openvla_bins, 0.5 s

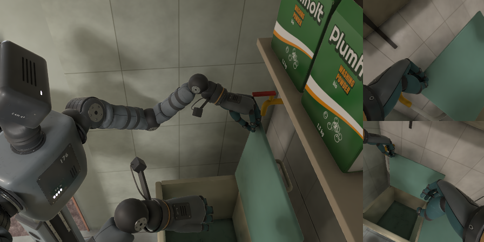R 19 217 768, 5 38 92, 99 -17 1, 30, tips 15 25 124, 21 69 125, 4 69 125, -13 70 121, -28 72 109. L 223 21 1007, 47 69 56, -82 10 56, 0, tips 15 -41 124, 21 -51 126, 4 -47 124, -11 -46 120, -27 -52 109. Camera 1881, 0 -69 -73

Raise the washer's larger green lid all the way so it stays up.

128 129 127 128 128 128 78 128 128 128 128 128 128 128 128 128 128 128 128 128 128 128 131 128 127 129 126 128 0 128 128 128 128 128 128 128 128 128 128 128 128 128 128 128
